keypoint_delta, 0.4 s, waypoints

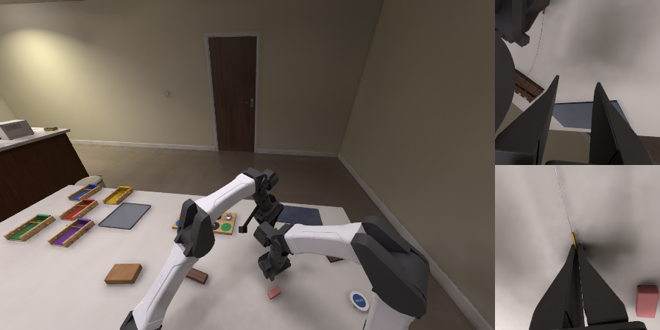R 128 660 380, -8 98 16, 48 18 -86, 3. L 80 553 459, 41 91 -1, -59 28 76, 37. Camera 672, 0 48 88, 100 0 0

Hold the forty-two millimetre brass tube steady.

R499500503491497515505503489 L500500500500501500500501500
